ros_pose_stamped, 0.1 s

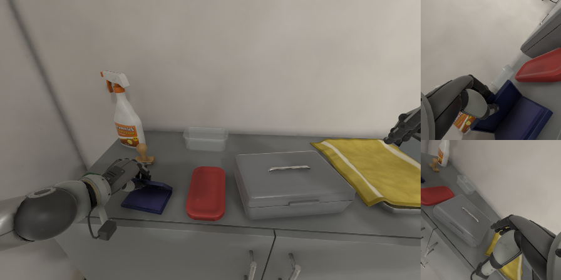R 567 -271 243, 0 0 -100, 99 15 0, 81, tips 12 -10 103, 18 88 105, 3 89 105, -11 90 103, -24 86 87. L 674 196 62, 57 -13 -81, -74 35 -57, 0, tips 14 -33 104, 18 -46 106, 4 -43 104, -11 -40 102, -23 -42 92. Camera 345 6 394, 85 6 -53, 7 -100 0
right_pose: {position: {x: 0.5667, y: -0.2713, z: 0.2428}, orientation: {x: 0.651, y: 0.759, z: 0.000, w: 0.000}}
right_gripper: {position: 0.0806}
right_thumb: {thumb_x: 0.0122, thumb_y: -0.0105, thumb_z: 0.1032}
right_index: {index_x: 0.0179, index_y: 0.0876, index_z: 0.1048}
right_middle: {middle_x: 0.0031, middle_y: 0.0894, middle_z: 0.1053}
right_ring: {ring_x: -0.0106, ring_y: 0.0899, ring_z: 0.1025}
right_little: {little_x: -0.0236, little_y: 0.0864, little_z: 0.0866}
left_pose: {position: {x: 0.6741, y: 0.1958, z: 0.0619}, orientation: {x: -0.523, y: 0.796, z: -0.221, w: 0.210}}
left_gripper: {position: 0.0000}
left_thumb: {thumb_x: 0.0137, thumb_y: -0.0335, thumb_z: 0.1040}
left_index: {index_x: 0.0180, index_y: -0.0461, index_z: 0.1056}
left_middle: {middle_x: 0.0042, middle_y: -0.0432, middle_z: 0.1044}
left_ring: {ring_x: -0.0106, ring_y: -0.0399, ring_z: 0.1021}
left_little: {little_x: -0.0230, little_y: -0.0416, little_z: 0.0921}

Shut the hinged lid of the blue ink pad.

right_pose: {position: {x: 0.5671, y: -0.2711, z: 0.2424}, orientation: {x: 0.651, y: 0.759, z: 0.000, w: 0.000}}
right_thumb: {thumb_x: 0.0123, thumb_y: -0.0106, thumb_z: 0.1034}
right_index: {index_x: 0.0179, index_y: 0.0896, index_z: 0.1046}
right_middle: {middle_x: 0.0032, middle_y: 0.0896, middle_z: 0.1053}
right_ring: {ring_x: -0.0106, ring_y: 0.0898, ring_z: 0.1025}
right_little: {little_x: -0.0238, little_y: 0.0881, little_z: 0.0862}
left_pose: {position: {x: 0.6759, y: 0.1970, z: 0.0568}, orientation: {x: -0.528, y: 0.794, z: -0.218, w: 0.207}}
left_thumb: {thumb_x: 0.0137, thumb_y: -0.0326, thumb_z: 0.1040}
left_index: {index_x: 0.0181, index_y: -0.0469, index_z: 0.1054}
left_middle: {middle_x: 0.0042, middle_y: -0.0441, middle_z: 0.1043}
left_ring: {ring_x: -0.0105, ring_y: -0.0409, ring_z: 0.1018}
left_little: {little_x: -0.0230, little_y: -0.0426, little_z: 0.0921}
